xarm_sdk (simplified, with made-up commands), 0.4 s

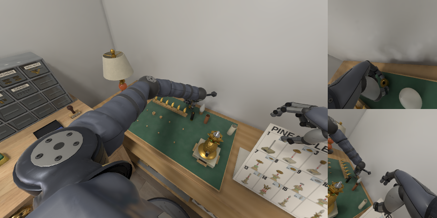R 504 -95 326, 36 36 -86, 62 61 50, 59, tips 15 10 125, 24 83 125, 7 84 125, -10 40 66, -22 39 59. L 710 283 26, 0 0 -100, -68 -74 0, 11, tips 16 -28 124, 16 -66 125, 7 -44 70, -10 -40 62, -21 -40 56. Base. Camera 113 51 612, 55 44 -71, 63 -78 0
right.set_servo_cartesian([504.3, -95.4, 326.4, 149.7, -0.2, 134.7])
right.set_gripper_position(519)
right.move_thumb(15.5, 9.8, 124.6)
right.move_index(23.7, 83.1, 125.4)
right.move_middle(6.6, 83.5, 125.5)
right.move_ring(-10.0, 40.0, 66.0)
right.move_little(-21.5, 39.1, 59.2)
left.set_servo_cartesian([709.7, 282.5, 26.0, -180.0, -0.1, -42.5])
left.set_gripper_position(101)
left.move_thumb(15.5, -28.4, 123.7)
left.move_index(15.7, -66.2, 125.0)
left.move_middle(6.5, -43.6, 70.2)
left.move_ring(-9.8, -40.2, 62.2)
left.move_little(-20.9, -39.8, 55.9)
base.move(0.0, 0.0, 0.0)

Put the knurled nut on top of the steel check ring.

right.set_servo_cartesian([504.0, -95.3, 326.7, 149.7, -0.2, 134.7])
right.set_gripper_position(517)
right.move_thumb(15.6, 10.4, 124.5)
right.move_index(23.6, 82.6, 125.4)
right.move_middle(6.6, 83.0, 125.5)
right.move_ring(-10.0, 40.0, 65.9)
right.move_little(-21.3, 39.1, 59.2)
left.set_servo_cartesian([709.1, 281.8, 36.9, -180.0, -0.1, -42.5])
left.set_gripper_position(0)
left.move_thumb(15.5, -38.1, 121.6)
left.move_index(16.7, -56.3, 122.6)
left.move_middle(6.5, -43.6, 65.8)
left.move_ring(-9.8, -40.2, 58.6)
left.move_little(-20.9, -40.0, 53.5)
